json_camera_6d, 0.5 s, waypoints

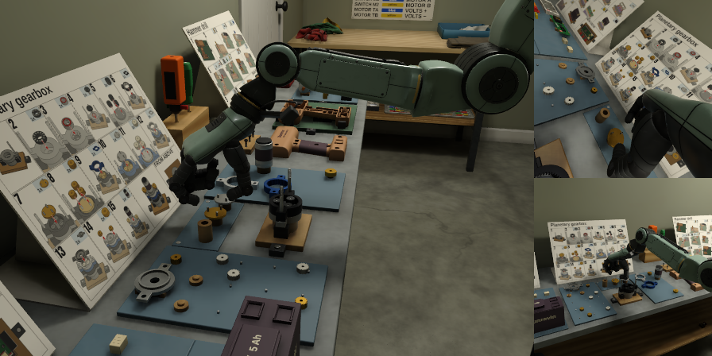R -94 43 870, 0 91 41, -96 12 -25, 29, tips 22 23 128, 22 90 130, 8 53 90, -13 48 80. Camera 437, 0 -91 -42
{"arm": {"position": [-0.094, 0.043, 0.870], "rotation": [0.280, 0.397, -0.874, -0.960, 0.116, -0.255], "gripper": 0.029, "thumb": [0.022, 0.023, 0.128], "index": [0.022, 0.090, 0.130], "middle": [0.008, 0.053, 0.090], "ring": [-0.013, 0.048, 0.080]}}

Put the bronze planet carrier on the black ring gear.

{"arm": {"position": [-0.093, 0.064, 0.879], "rotation": [0.280, 0.397, -0.874, -0.960, 0.117, -0.255], "gripper": 0.030, "thumb": [0.022, 0.023, 0.128], "index": [0.021, 0.090, 0.130], "middle": [0.008, 0.053, 0.090], "ring": [-0.013, 0.048, 0.080]}}
